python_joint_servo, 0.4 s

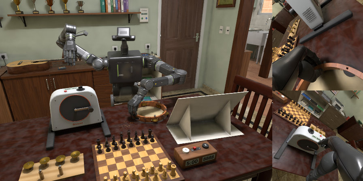R joints 37 127 10 112 124 -75 24, 352 -364 1152, 0 0 -100, 100 0 0, 96, tips 15 -12 123, 21 106 124, 4 106 125, -13 107 122, -28 104 102. L joints 88 33 -85 105 74 -55 10, 491 2 801, 1 0 -100, -45 89 -1, 7, tips 15 -32 123, 22 -53 124, 2 -55 125, -12 -56 122, -28 -51 109. Torso joints 177. Base. Camera 1630 -145 1450, -91 14 -38, 15 99 -2
right.servo_j([0.640, 2.214, 0.177, 1.951, 2.157, -1.316, 0.422])
right.gripper.move(0.096)
right.move_thumb(0.015, -0.012, 0.123)
right.move_index(0.021, 0.106, 0.124)
right.move_middle(0.004, 0.106, 0.125)
right.move_ring(-0.013, 0.107, 0.122)
right.move_little(-0.028, 0.104, 0.102)
left.servo_j([1.538, 0.573, -1.475, 1.826, 1.293, -0.951, 0.172])
left.gripper.move(0.007)
left.move_thumb(0.015, -0.032, 0.123)
left.move_index(0.022, -0.053, 0.124)
left.move_middle(0.002, -0.055, 0.125)
left.move_ring(-0.012, -0.056, 0.122)
left.move_little(-0.028, -0.051, 0.109)
torso.move(0.177)
base.move(0.000, 0.000, 0.000)

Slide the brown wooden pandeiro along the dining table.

left.servo_j([1.526, 0.636, -1.467, 1.877, 1.152, -0.986, 0.409])
left.gripper.move(0.000)
left.move_thumb(0.025, -0.065, 0.108)
left.move_index(0.020, -0.042, 0.119)
left.move_middle(0.004, -0.043, 0.118)
left.move_ring(-0.012, -0.048, 0.118)
left.move_little(-0.029, -0.052, 0.109)
